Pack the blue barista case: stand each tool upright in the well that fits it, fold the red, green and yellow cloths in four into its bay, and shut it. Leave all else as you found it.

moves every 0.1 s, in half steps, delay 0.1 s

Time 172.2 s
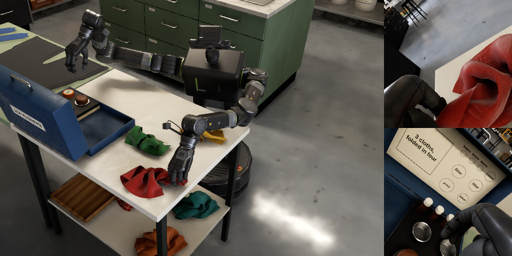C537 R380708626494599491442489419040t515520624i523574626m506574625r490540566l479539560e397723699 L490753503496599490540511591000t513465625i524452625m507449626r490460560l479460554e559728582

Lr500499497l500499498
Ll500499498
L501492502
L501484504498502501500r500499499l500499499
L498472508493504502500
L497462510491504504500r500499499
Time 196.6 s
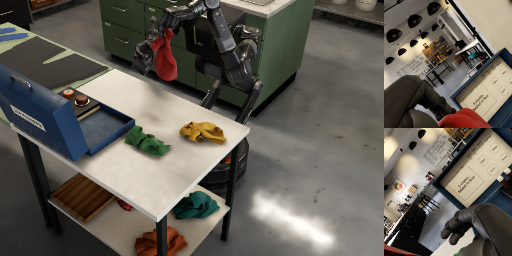C537 R457696635544504410410500456036t515521624i524573625m506572625r490540566l479539560e437758730 L474654605450582472572557540000t514465625i524451625m507449626r490457556l478458551e553694609

R515498471500504500500
R516496473
R516496473
R516498473498502499500
R509500482e507498483
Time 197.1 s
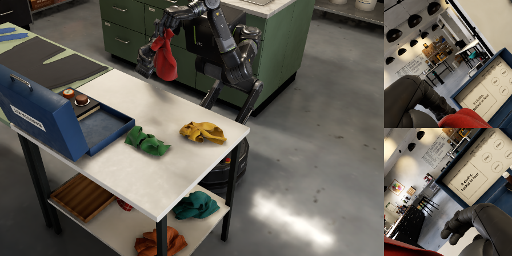C537 R461695628542504409409500458036t515521624i524573625m506572625r490540566l479539560e442758722 L474654605450582472572557540000t514465625i524451625m507449626r490457556l478458551e553694609

Re500498494
hold
hold
hold
hold
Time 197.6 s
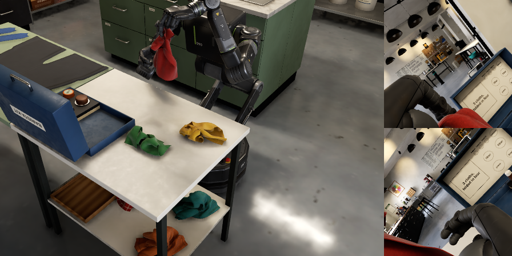C537 R462696625541503409409500459036t515521624i524573625m506572625r490540566l479539560e443758720 L474654605450582472572557540000t514465625i524451625m507449626r490457556l478458551e553694609

hold
R499498504
hold
R499498504
hold
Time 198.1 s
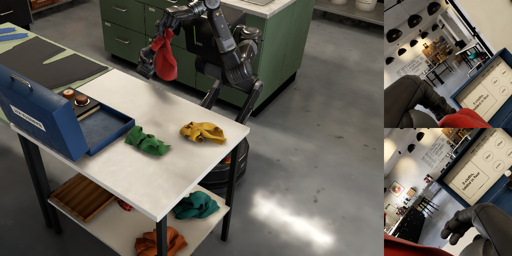C537 R462696625541503409409500459036t515521624i524573625m506572625r490540566l479539560e443758720 L474654605450582472572557540000t514465625i524451625m507449626r490457556l478458551e553694609

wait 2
Rt500505500i500496500m500495500
hold
Ri500495500m500495500
Rt500504500i500495500m500495500
Rt500504500i500496500m500495500
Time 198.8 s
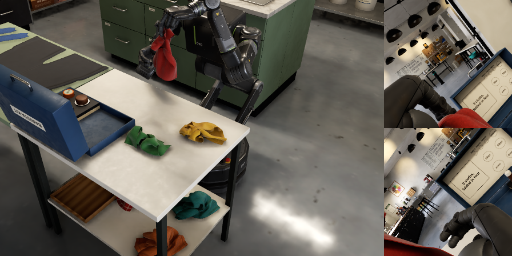C537 R462696625541503409409500459026t515526624i524568625m506567625r490540566l479539560e443758720 L474654605450582472572557540000t514465625i524451625m507449626r490457556l478458551e553694609

Rt500504500i500495500m500495500
Rt500504500i500495500m500495500
Rt500504500i500495500m500495500
Rt500504500i500495500m500495500
Rt500504500i500495500m500495500
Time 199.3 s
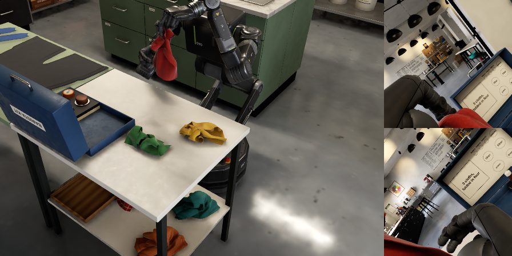C537 R462696625541503409409500459012t515532624i524560625m506559625r490540566l479539560e443758720 L474654605450582472572557540000t514465625i524451625m507449626r490457556l478458551e553694609

Rt500504500i500495500m500495500
Rt500504500i500495500m500495500
Rt500504500i500495500m500496500
Rt500504500i500494500m500496500
Rt499505500i500494499m500495500
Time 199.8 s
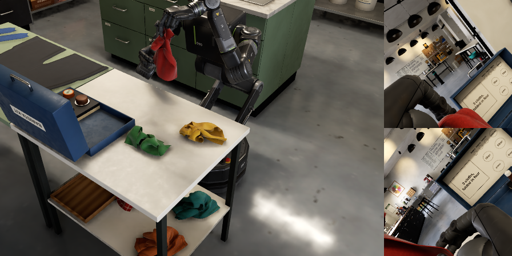C537 R462696625541503409409500459000t516538624i524553626m506552625r490540566l479539560e443758720 L474654605450582472572557540000t514465625i524451625m507449626r490457556l478458551e553694609

Rt499505500i499495499m500495500
Rt500507500i499496499
Rt501519493i497491497m499491495r500500499l500500499
Rt503535483i494484492m498482489r500500497l501500497
Rt506545473i492478489m497476484
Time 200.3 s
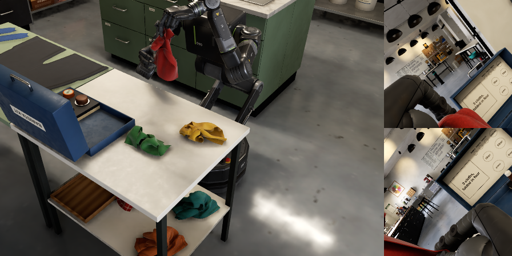C537 R462696625541503409409500459000t516539626i525549625m506550627r490540566l478539559e443758720 L474654605450582472572557540000t514465625i524451625m507449626r490457556l478458551e553694609

Rr500500497l501501497
Rm497479486r500500497
Rt505541475r500500497l500500498
Rr500500497l500500498
Ri492480489r500500497l500500498
